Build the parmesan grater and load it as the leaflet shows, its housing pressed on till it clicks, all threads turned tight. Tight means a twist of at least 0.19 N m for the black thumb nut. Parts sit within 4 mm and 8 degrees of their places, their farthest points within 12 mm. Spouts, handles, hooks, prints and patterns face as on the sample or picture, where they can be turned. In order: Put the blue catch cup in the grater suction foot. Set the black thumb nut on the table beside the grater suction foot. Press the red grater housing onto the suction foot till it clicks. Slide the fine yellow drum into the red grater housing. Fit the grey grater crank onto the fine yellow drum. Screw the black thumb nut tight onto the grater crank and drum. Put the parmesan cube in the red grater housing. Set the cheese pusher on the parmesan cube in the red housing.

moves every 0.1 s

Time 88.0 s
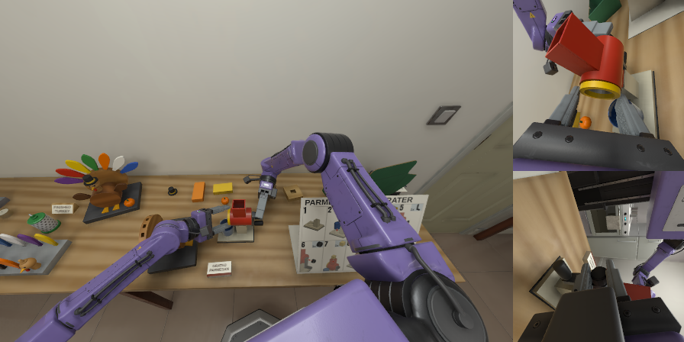C545 R500644332476531408500405468035e540566330 L472645336569542559503579439059e385617235

R502501501498499501500 L502500500504501501500
R501502501517500501500 L502502499485501500500e501493512
R500502501532500501500 L502503498470501499500
R501503501542500501500e479419473 L502503497460501499500e503480534
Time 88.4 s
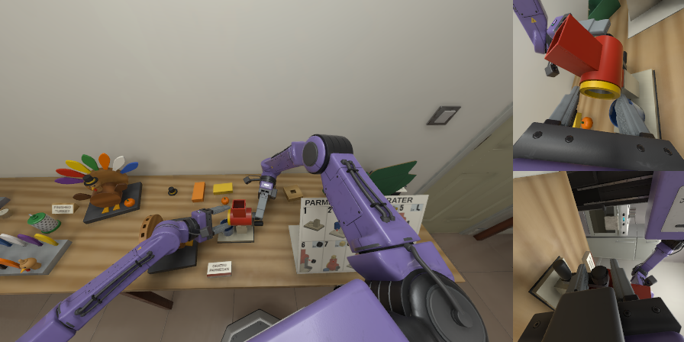C545 R500644332476533409501406465039e539562329 L472645336569544557502578438059e385616237

R502503503547500501500 L502503496456500499500
R504503505549500501500 L502502496454500499500
R504503506549500501500 L502502496454500500500e514476542
R504503506549499500500 L502502495454500499500e520478543
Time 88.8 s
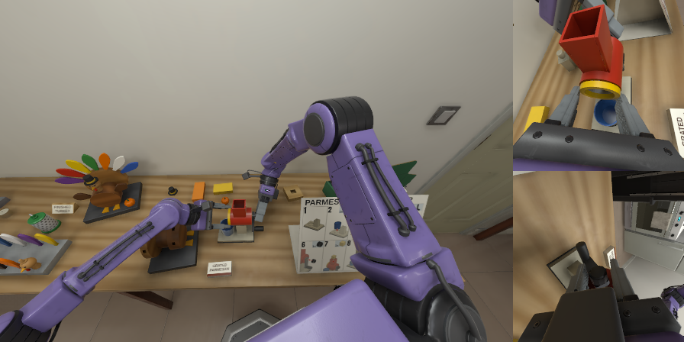C545 R500645332474576440502438421039e533537318 L472646335570565527503536407059e387608250

R504502505548499500500 L502501495455500499500e524481541
R503501505542500500500 L502501496460500499500e525484536
R504500504534500500461 L502500497468500500500e523488529
hold
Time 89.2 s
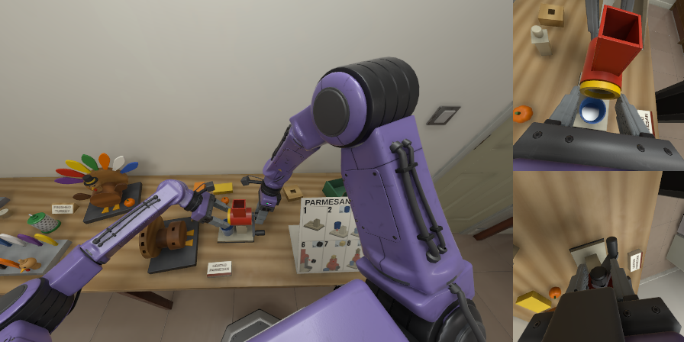C545 R500646334474594477503476403039e530522303 L472646334571570499503496400059e394602261

R502500501506500499500 L502500499494500500500
R501500499487500499500 L502501500513500500500
R501499497470500499500 L501501502529500501500
R501499497458500498500 L501501503541500501500e475518463
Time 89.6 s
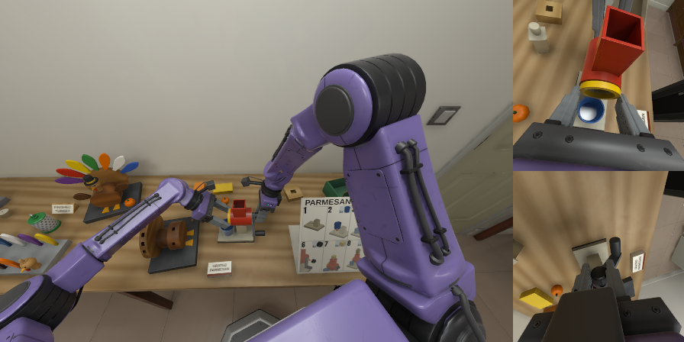C545 R500646334474594476503476403027e530523305 L472646334571571500504496400059e393602261

R501499497452500498500 L502501504546501501500
R501498496451500499500 L502500504548501500500e481527455
R501498496451500499500 L502499503549502500500e486529455
R501498497450499499500 L502499503550502501500
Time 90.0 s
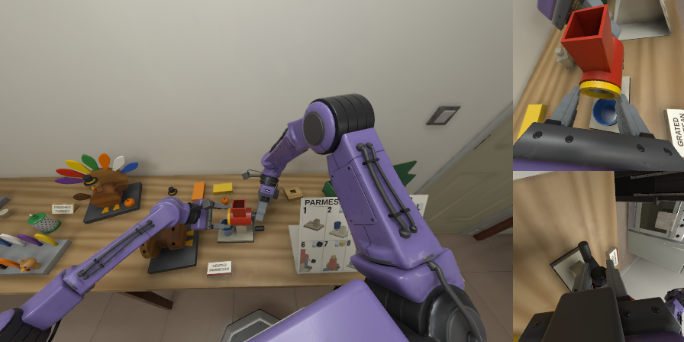C545 R500645333475574438501436423027e533541320 L472646335569565530504538408059e386609247

R501498498451499500500 L502498503549502501500e497530458
R502498499457499500500 L502498502543502502500
R502499500466499501500 L502498501535501502500
R502499500478499501500 L502499500524501501500
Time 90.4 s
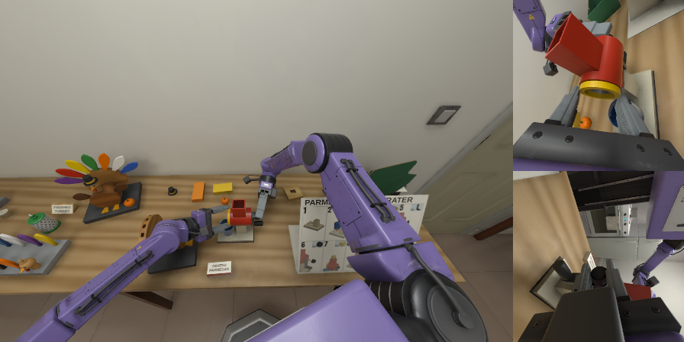C545 R500644332477531408500405468027e539566330 L472645336569542559503579439059e385617235

R502500500 L501500500514501501500
L501500500
hold
hold
